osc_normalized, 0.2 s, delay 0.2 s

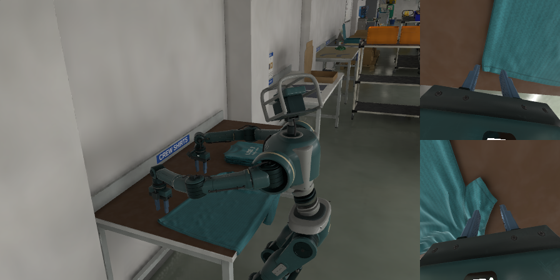R 612 -196 875, 0 1 -100, 99 -13 0, 44. L 599 249 869, -1 0 -100, -99 12 1, 44. Base. Camera -334 1490 1829, 43 -83 -37, -89 -44 -5

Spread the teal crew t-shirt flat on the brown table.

[0.004, -0.004, -0.087, 0.000, 0.000, 0.000, 0.19, 0.003, 0.001, -0.086, 0.000, 0.000, 0.000, 0.19, 0.000, 0.000, 0.000]
